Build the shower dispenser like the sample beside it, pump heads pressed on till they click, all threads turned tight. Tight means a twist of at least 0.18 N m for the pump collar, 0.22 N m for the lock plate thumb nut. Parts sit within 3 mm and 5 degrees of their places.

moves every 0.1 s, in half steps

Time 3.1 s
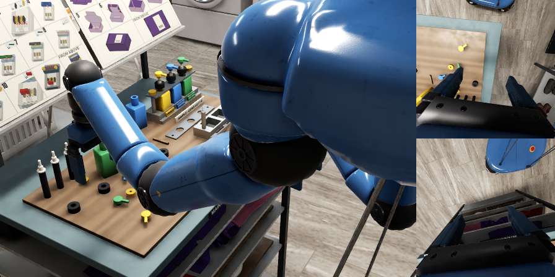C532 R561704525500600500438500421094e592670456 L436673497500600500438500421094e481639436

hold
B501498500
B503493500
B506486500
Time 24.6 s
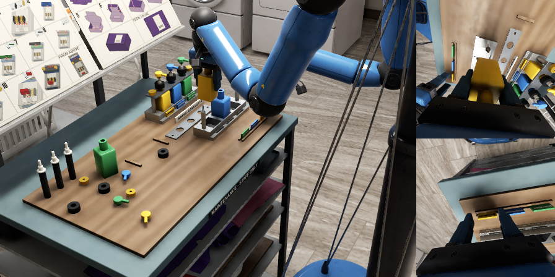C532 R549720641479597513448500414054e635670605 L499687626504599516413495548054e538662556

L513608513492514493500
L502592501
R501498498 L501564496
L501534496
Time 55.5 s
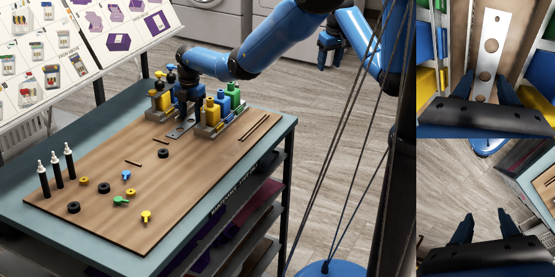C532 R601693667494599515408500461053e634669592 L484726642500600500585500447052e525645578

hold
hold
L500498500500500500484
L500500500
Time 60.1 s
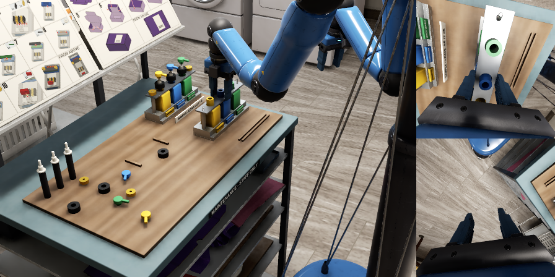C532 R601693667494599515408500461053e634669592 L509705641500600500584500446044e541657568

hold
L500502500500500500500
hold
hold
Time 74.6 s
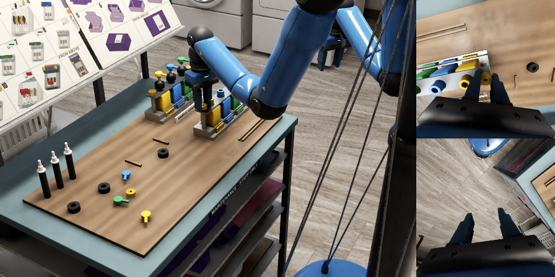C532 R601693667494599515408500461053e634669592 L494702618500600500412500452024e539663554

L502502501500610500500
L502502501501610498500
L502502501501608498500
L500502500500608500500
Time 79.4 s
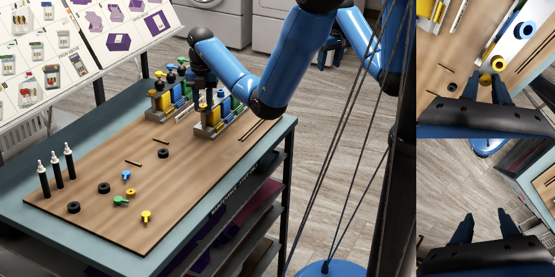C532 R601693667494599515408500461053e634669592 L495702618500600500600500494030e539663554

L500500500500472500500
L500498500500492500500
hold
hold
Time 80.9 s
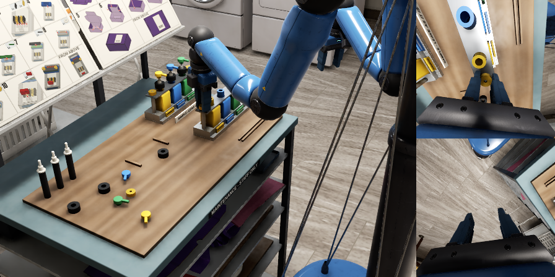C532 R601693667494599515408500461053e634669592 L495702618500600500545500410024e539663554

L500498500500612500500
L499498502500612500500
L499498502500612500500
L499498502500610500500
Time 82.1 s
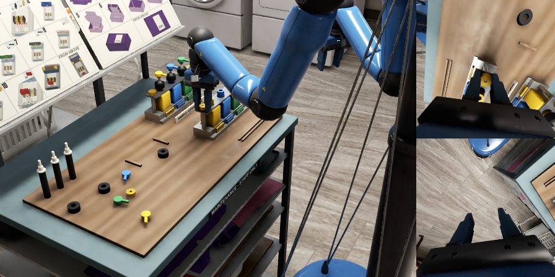C532 R601693667494599515408501461053e634669592 L494702617500600500412500547024e539663554

L501498503500612500500
L503498503500612500500
L503498503500612500500
L503498503500612500500
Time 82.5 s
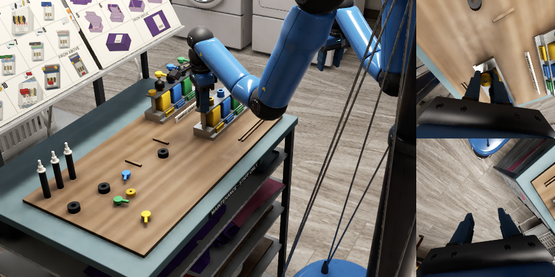C532 R601693667494599515408501461053e634669592 L494702618500600500477500597024e539663554

L503498503500610500500
L504498501500612500500
L504498501500604500510
L504498501500568500506
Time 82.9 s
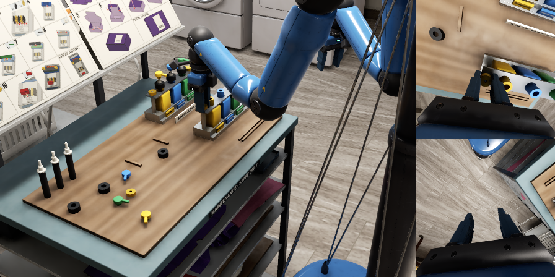C532 R601693667494599515408500461053e634669592 L494702618500600500555500583024e539663554

L502498501500528500500
L502498501500508500500
hold
hold
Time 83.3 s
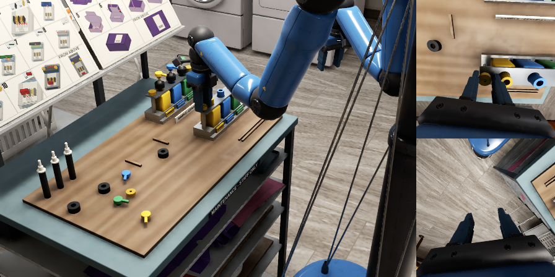C532 R602693667494599515408500461053e634669592 L495702618500600500566500575030e539663554

L501502498
hold
hold
L500498500
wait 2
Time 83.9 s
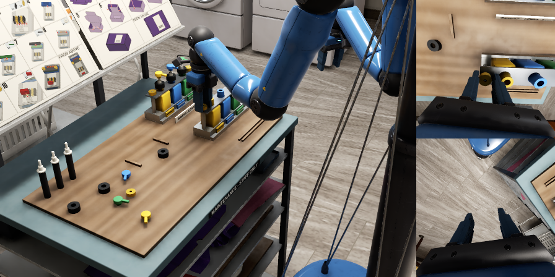C532 R601693667494599515408500461053e634669592 L495702618500600500565500576030e539663554

L500500500500454500500
L500500500500406500500
L500500500500390500500
L500500500500390500500
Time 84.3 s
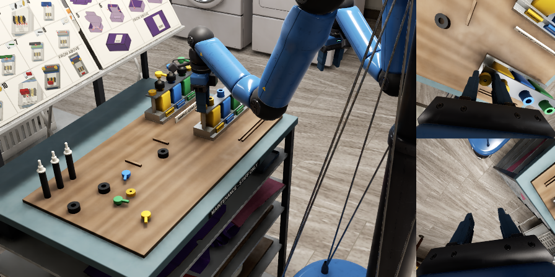C532 R601693667494599515408500461053e634669592 L495702618500600500516500599030e539663554

L500498500500390500500
L500498500500388500500
L500500500500388500500
L501500498500390500500
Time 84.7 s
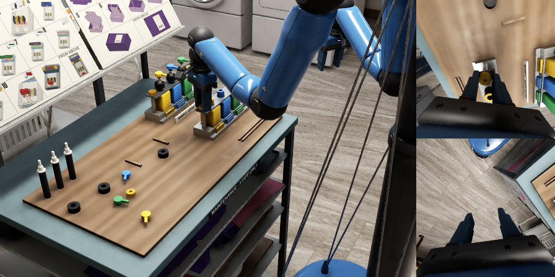C532 R601693667494599515408500461053e634669592 L495702618500600500445500584030e539663554

L501500498500390500500
L500500500500390500500
L500500500500388500500
L500498500500388500500
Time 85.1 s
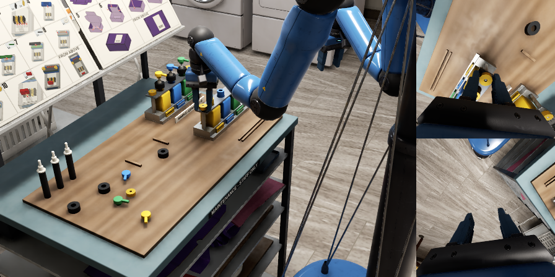C532 R601693667494599515408500461053e634669592 L495702618500600500400500505030e539663554

L500498500500388500500
L500500500500390500500
L500500500500390500500
L500500500500390500500
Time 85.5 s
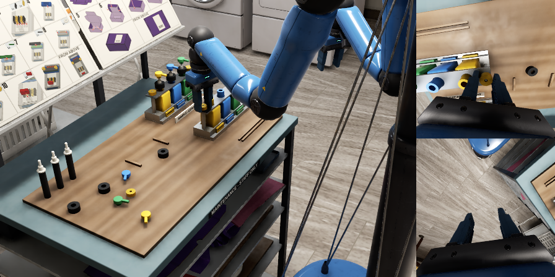C532 R601693667494599515408500461053e634669592 L495702618500600500430500429030e539663554

L500500500500390500500
L502500501500388500500
L500498500500388500500
L501498498500388500500
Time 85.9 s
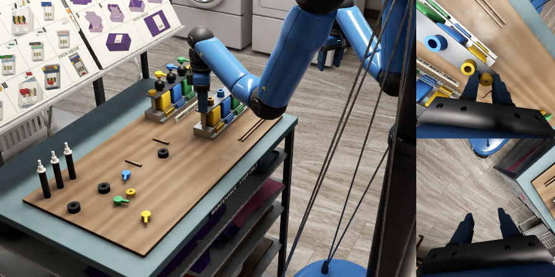C532 R601693667494599515408500461053e634669592 L495702618500600499506499400030e539663555

L501500498502388501500
L500500500502390501500
L500500500500390500500
L500500500500390500500
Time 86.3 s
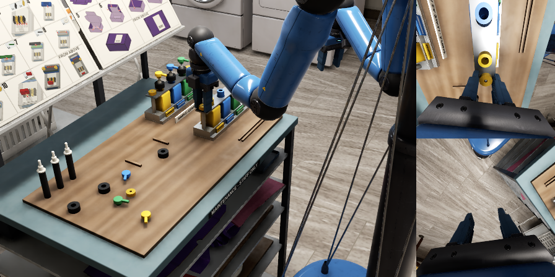C532 R601693667494599515408500461053e634669592 L495702618500600500578500438030e539663554

L500500500500388500500
L500498500500396500486
L500498500500432500500
L500500500500472500500
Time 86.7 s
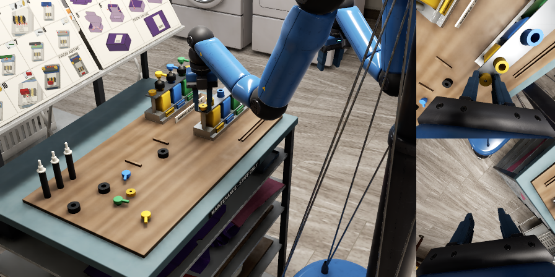C532 R601693667494599515408500461053e634669592 L495702618500600500600500504030e539663554

L500500500500492500500
hold
hold
hold
hold
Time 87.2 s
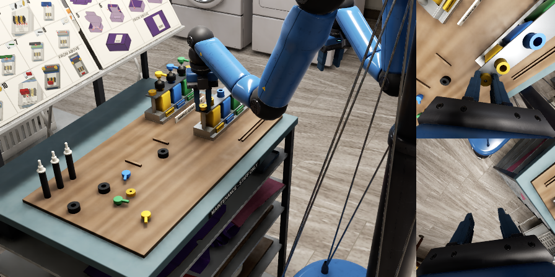C532 R601693667494599515408500461053e634669592 L495702618500600500600500508024e539663554

L500500500500548500500
L500500500500594500500
L500500500500610500500
L500500500500610500500
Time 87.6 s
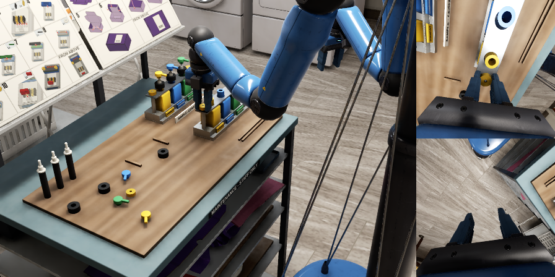C532 R601693667494599515408500461053e634669592 L495702618500600500583500445024e539663554

L500500500500610500500
L500500500500612500500
L500500500500612500500
L500500500500610500500
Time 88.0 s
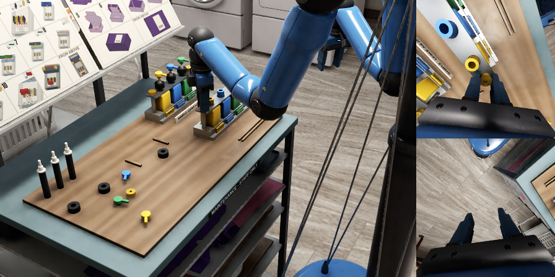C532 R601693667494599515408500461053e634669592 L495702618500600500514500401024e539663554

L499500502500610500500
L499500502500612500500
L499500502500612500500
L499500502500612500500
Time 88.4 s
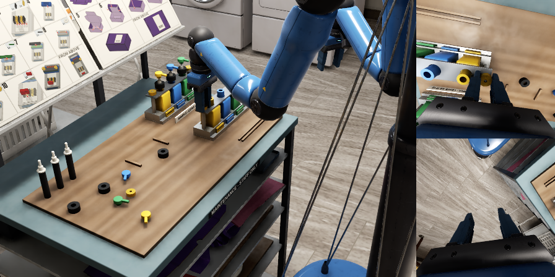C532 R601693667494599515408500461053e634669592 L495702618500600500436500423024e539663554

L499500502500610500500
L499500502500610500500
L499500502500612500500
L501500503500612500500
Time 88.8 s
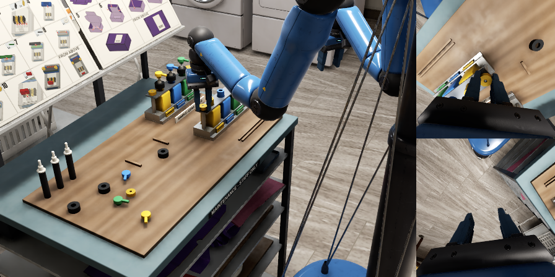C532 R601693667494599515408500461053e634669592 L495702617500600500400500497024e539663554

L501500503500612500500
L501500503500612500500
L501500503500612500500
L501500503500610500500
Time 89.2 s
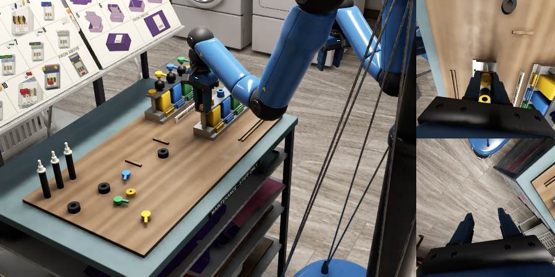C532 R601693667494599515408500461053e634669592 L494702618500600500431500573024e539663554

L501500503500610500500
L503500503500612500500
L503500503500612500500
L503500503500610500500
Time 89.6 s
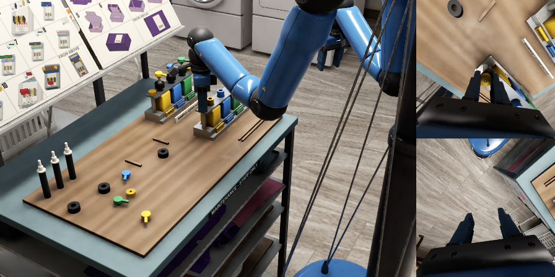C532 R601693667494599515408501461053e634669592 L494703618500600500508500600024e539663554

L504500501500612500500
L502500501500606500510
L502500501500568500506
L502500501500528500500
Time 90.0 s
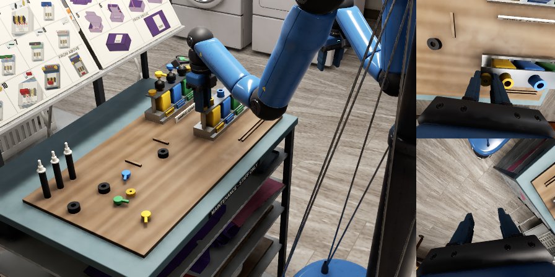C532 R601693667494599515408500461053e634669592 L494703618500600500564500577030e539663554

hold
hold
hold
hold
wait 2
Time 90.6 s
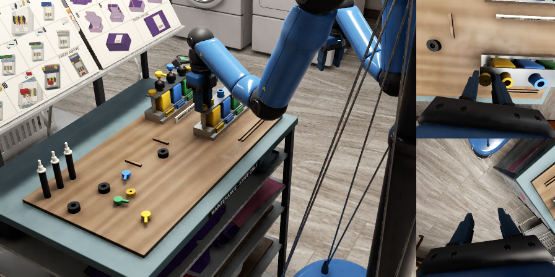C532 R601693667494599515408500461053e634669592 L495703618500600500565500576030e539663554

L500498500500454500500
L500500500500408500500
L500500500500390500500
L501500498498390499500
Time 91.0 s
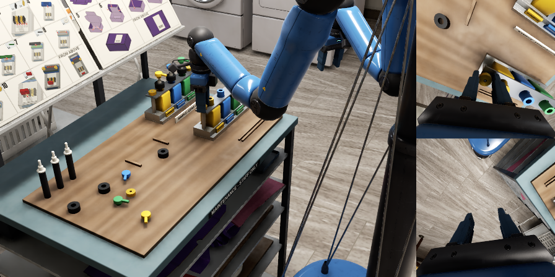C532 R601693667494599515408500461053e634669592 L495703618500600500516500599030e539663554

L500498500498390499500
L502498501500388500500
L502500501500388500500
L500500500500390500500
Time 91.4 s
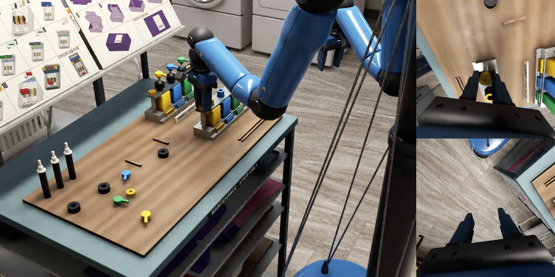C532 R601693667494599515408500461053e634669592 L495703618500600500437500577030e539663554

L500500500500390500500
L501500498500390500500
L501500498500390500500
L500498500500388500500
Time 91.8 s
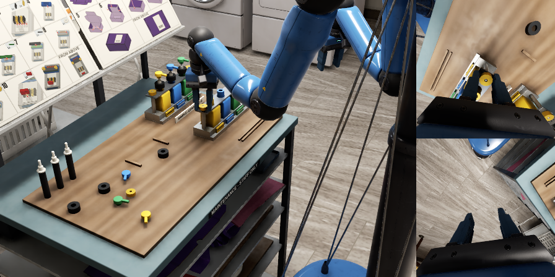C532 R601693667494599515408500461053e634669592 L495703618500600500400500505030e539663554

L500500500500388500500
L500500500500390500500
L500500500500390500500
L500498500500390500500
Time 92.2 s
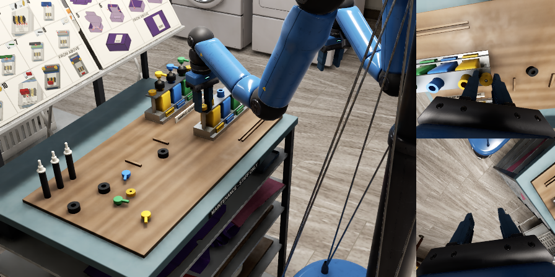C532 R601693667494599515408500461053e634669592 L495703618500600500430500429030e539663554

L500498500500390500500
L500500500500388500500
L500500500500388500500
L500500500500388500500
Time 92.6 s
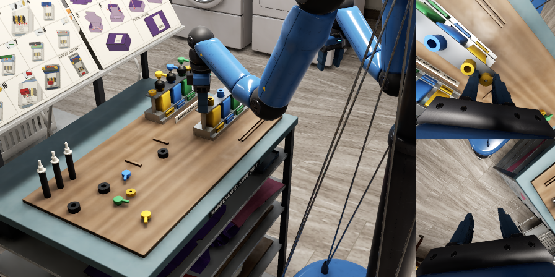C532 R601693667494599515408500461053e634669592 L495703618500600500506500400030e539663554

L500500500500390500500
L500500500500390500500
L500498500500388500500
L501498498500388500500
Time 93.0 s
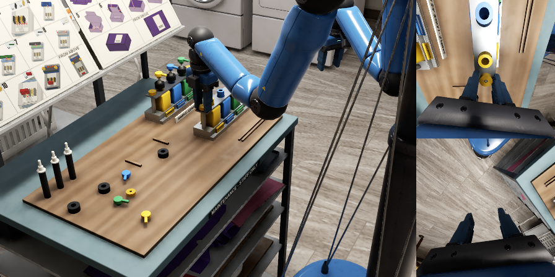C532 R601693667494599515408500461053e634669592 L495703618500600500579500438030e539663554

L501500498500390500500
L500500500500396500486
L500500500500432500500
L500500500500472500500
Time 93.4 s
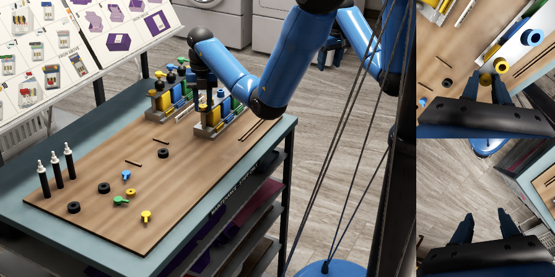C532 R601693667494599515408500461053e634669592 L495703618500600500600500501030e539663554

hold
hold
hold
hold
L500500500500546500500
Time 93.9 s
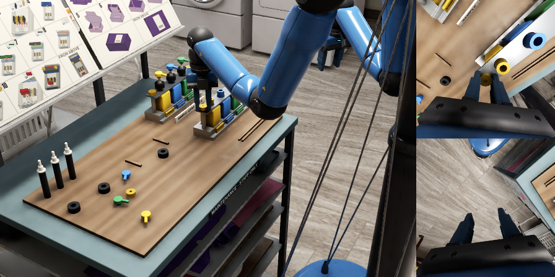C532 R601693667494599515408500461053e634669592 L495703618500600500600500507024e539663554

L500500500500594500500
L500500500500610500500
L500500500500610500500
L500500500500612500500
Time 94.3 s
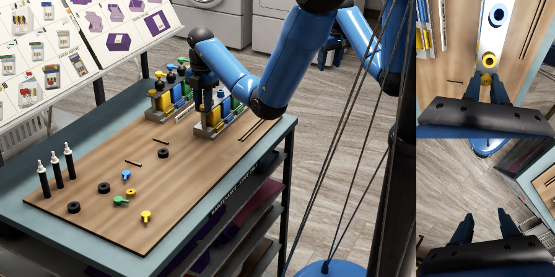C532 R601693667494599515408500461053e634669592 L495703618500600499577500437024e539663554

L500500500500612500500
L500500500500610500500
L500500500501610498500
L499500502501612498500
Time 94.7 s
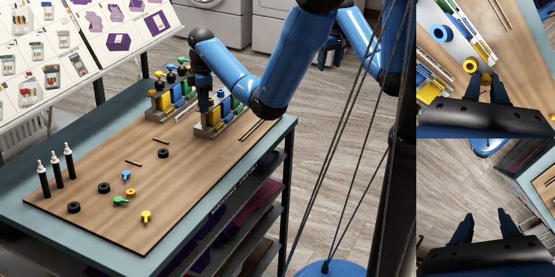C532 R601693667494599515408500461053e634669592 L495703618500600500504500400024e539663554

L499500502500612500500
L499500502502612501500
L499500502500612500500
L499500502500610500500
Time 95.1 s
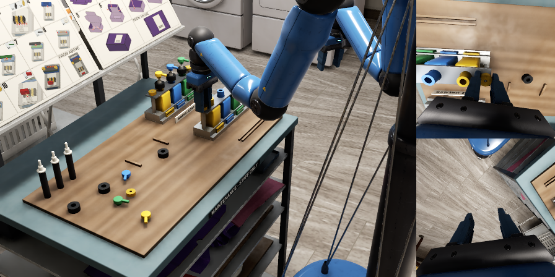C532 R601693667494599515408500461053e634669592 L495703618500600499428500431024e539663554

L499500502500610500500
L499500502501612498500
L501500503501612498500
L501500503500612500500
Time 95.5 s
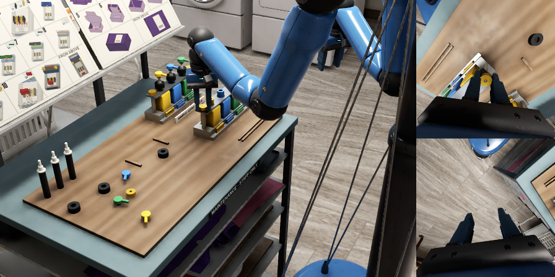C532 R601693667494599515408500461053e634669592 L495703618500600500400500507024e539663554

L501500503501612498500
L501500503501610498500
L501500503500612500500
L501500503500612500500
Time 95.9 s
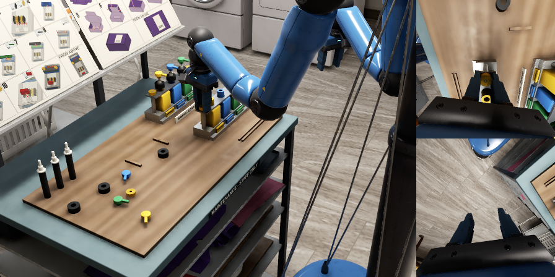C532 R601693667494599515408500461053e634669592 L494703618500600500439500579024e539663554

L501500503500612500500
L503500503500610500500
L503500503500612500500
L504500501500612500500
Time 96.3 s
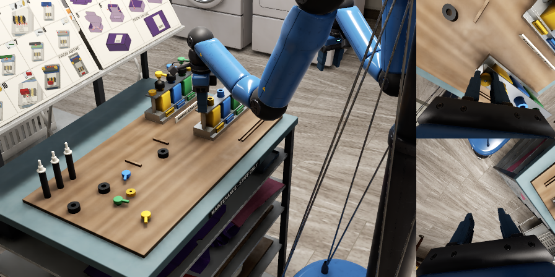C532 R601693667494599515408500461053e634669592 L494703618500600500518500598024e539663554

L502500501500604500510
L502500501500568500506
L502500501500528500500
L502500501500508500500
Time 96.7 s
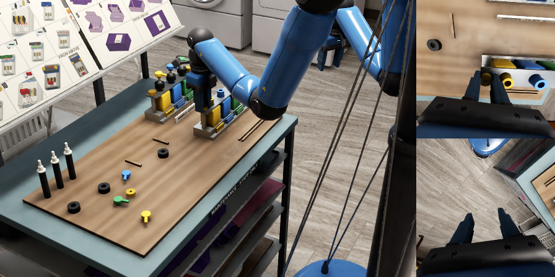C532 R601693667494599515408500461053e634669592 L494703618500600500565500576024e539663554

hold
hold
hold
hold
L500500500500452500500
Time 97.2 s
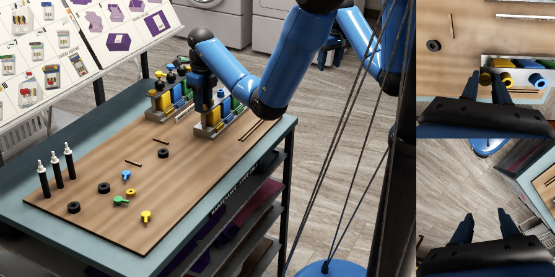C532 R601693667494599515408500461053e634669592 L495703618500600500566500575030e539663554

L500500500500404500500
L500498500500390500500
L500498500500388500500
L500500500500386500500
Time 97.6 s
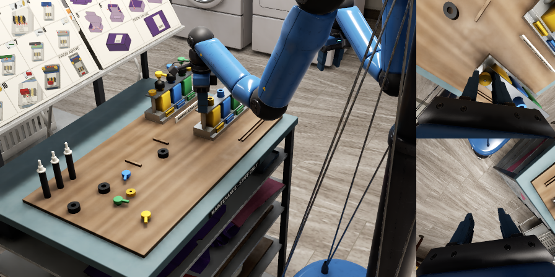C532 R601693667494599515408500461053e634669592 L495703618500600500494500600030e539663554

L500500500500388500500
L501500498500388500500
L501500498500388500500
L500500500500388500500
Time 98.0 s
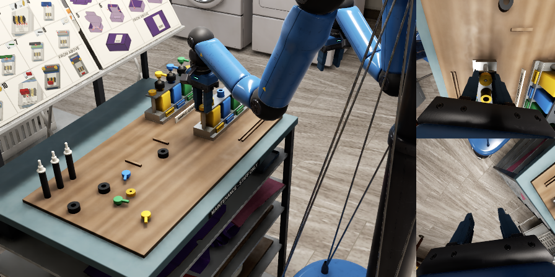C532 R601693667494599515408500461053e634669592 L495703618500600500428500569030e539663554

L500498500500388500500
L500498500500388500500
L500500500500388500500
L500500500500388500500
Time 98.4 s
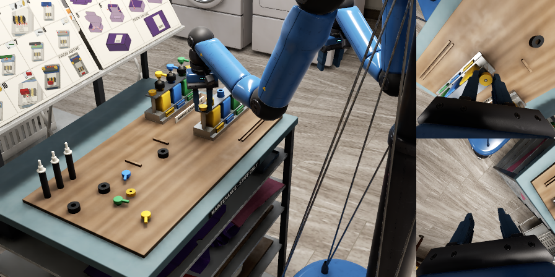C532 R601693667494599515408500461053e634669592 L495703618500600500402500481030e539663554

L500500500500388500500
L500500500500388500500
L500498500500388500500
L500498500500388500500
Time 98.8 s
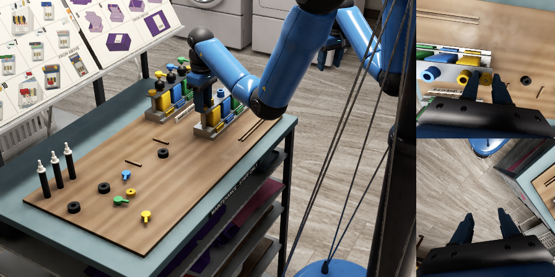C532 R601693667494599515408500461053e634669592 L495703618500600499450499414030e539663554

L502500501500388500500
L503500499500388500500
L500500500502388501500
L500500500502386501500
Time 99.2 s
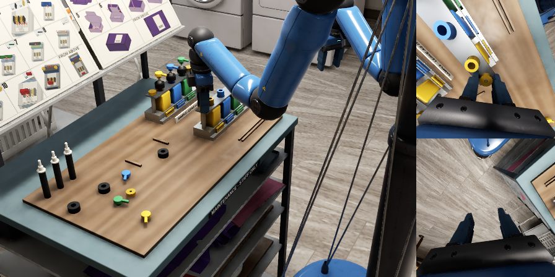C532 R601693667494599515408500461053e634669592 L495703618500600500531500405030e539663554

L500500500500394500486
L500498500500432500500
L500498500500472500500
L501500498500492500500
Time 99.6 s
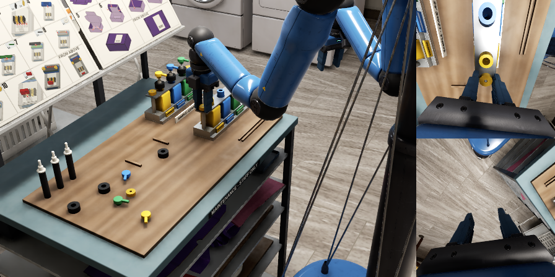C532 R601693667494599515408500461053e634669592 L495703618500600500575500434030e539663554

hold
L500500500
hold
hold
L500500500500500500490
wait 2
L500500500500548500500
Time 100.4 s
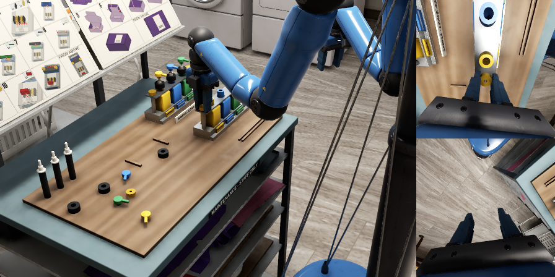C532 R601693667494599515408500461053e634669592 L495703618500600500576500435024e539663554

L500500500500596500500
L500500500500612500500
L500500500500612500500
L499500502500612500500
